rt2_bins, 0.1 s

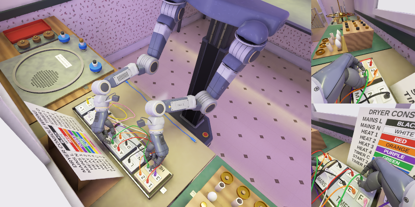R 672 12 87, -14 54 -83, 97 25 0, 8, tips 15 30 124, 15 63 126, 6 44 74, -10 40 66, -21 39 59. L 625 211 87, 57 -2 -82, -1 -100 1, 8, tips 15 -31 124, 15 -64 125, 7 -43 74, -10 -40 66, -22 -39 59. Base. Camera 883 437 920, -47 -41 -78, -71 70 7

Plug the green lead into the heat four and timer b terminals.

0 128 128 128 128 128 128 255 128 128 128 128 127 128 128 128 128 128 128 128 128 128 128 128 128 128 128 128 128 252 128 128 128 128 128 128 128 128 128 128 128 128 128 128 128 128 128 128
